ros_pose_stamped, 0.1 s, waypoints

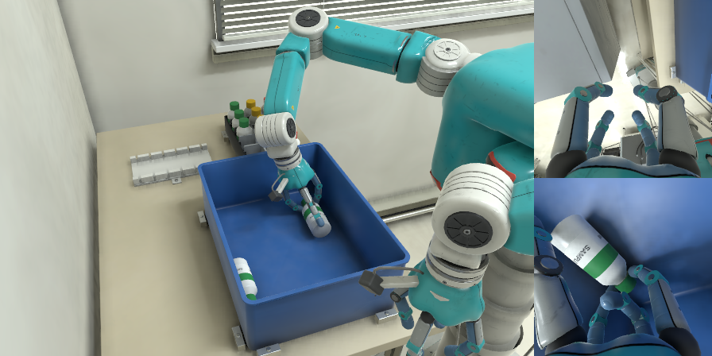R 349 -329 34, -31 17 -94, -26 -96 -8, 72, tips 0 -103 102, 19 0 127, 0 -17 79, -18 0 126. L 482 123 200, -1 1 -100, 27 -96 -1, 43, tips 0 28 123, 28 0 123, 0 -28 123, -28 0 123. Base. Camera 818 296 693, -40 -69 -60, -86 50 -1
right_pose: {position: {x: 0.3494, y: -0.3293, z: 0.0339}, orientation: {x: -0.976, y: 0.122, z: 0.167, w: 0.064}}
right_gripper: {position: 0.0721}
right_thumb: {thumb_x: 0.0000, thumb_y: -0.1026, thumb_z: 0.1019}
right_index: {index_x: 0.0194, index_y: 0.0000, index_z: 0.1267}
right_middle: {middle_x: 0.0000, middle_y: -0.0170, middle_z: 0.0794}
right_ring: {ring_x: -0.0180, ring_y: 0.0000, ring_z: 0.1264}
left_pose: {position: {x: 0.4820, y: 0.1230, z: 0.2003}, orientation: {x: -0.991, y: -0.137, z: 0.006, w: 0.005}}
left_gripper: {position: 0.0427}
left_thumb: {thumb_x: 0.0000, thumb_y: 0.0281, thumb_z: 0.1230}
left_index: {index_x: 0.0278, index_y: 0.0000, index_z: 0.1231}
left_middle: {middle_x: 0.0000, middle_y: -0.0280, middle_z: 0.1233}
left_ring: {ring_x: -0.0281, ring_y: 0.0000, ring_z: 0.1230}
base: {forward: 0.0000, left: 0.0000, turn_left: 0.000}

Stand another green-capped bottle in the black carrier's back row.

right_pose: {position: {x: 0.3492, y: -0.3291, z: 0.0331}, orientation: {x: -0.977, y: 0.119, z: 0.166, w: 0.066}}
right_gripper: {position: 0.0715}
right_thumb: {thumb_x: 0.0000, thumb_y: -0.1013, thumb_z: 0.1023}
right_index: {index_x: 0.0123, index_y: 0.0000, index_z: 0.1255}
right_middle: {middle_x: 0.0000, middle_y: -0.0169, middle_z: 0.0794}
right_ring: {ring_x: -0.0108, ring_y: 0.0000, ring_z: 0.1243}
left_pose: {position: {x: 0.4821, y: 0.1227, z: 0.2007}, orientation: {x: -0.991, y: -0.135, z: 0.006, w: 0.006}}
left_gripper: {position: 0.0423}
left_thumb: {thumb_x: 0.0000, thumb_y: 0.0289, thumb_z: 0.1233}
left_index: {index_x: 0.0281, index_y: 0.0000, index_z: 0.1230}
left_middle: {middle_x: 0.0000, middle_y: -0.0281, middle_z: 0.1233}
left_ring: {ring_x: -0.0280, ring_y: 0.0000, ring_z: 0.1231}
base: {forward: -0.0001, left: 0.0000, turn_left: -0.001}
